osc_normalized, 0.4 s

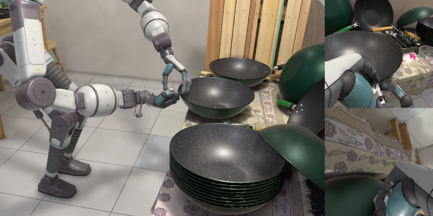R 659 25 633, 89 21 42, 15 72 -68, 0, tips 24 48 133, 28 65 135, 9 55 85. L 623 44 653, -11 -58 -81, -99 6 10, 67, tips 26 -28 153, 27 -114 155, 8 -117 154. Base. Camera 923 -1478 1347, -20 87 -46, 97 23 2

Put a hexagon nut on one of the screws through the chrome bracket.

[0.000, 0.000, 0.000, 0.000, 0.000, 0.000, 1.00, 0.000, 0.000, 0.000, 0.000, 0.000, 0.000, 0.000, 0.000, 0.000, 0.000, 0.000, 0.000, 0.000, 0.000, 0.000, -0.14, 0.000, 0.000, 0.000, 0.041, -0.070, -0.014, -0.042, -0.066, 0.009, 0.000, 0.000, 0.000]
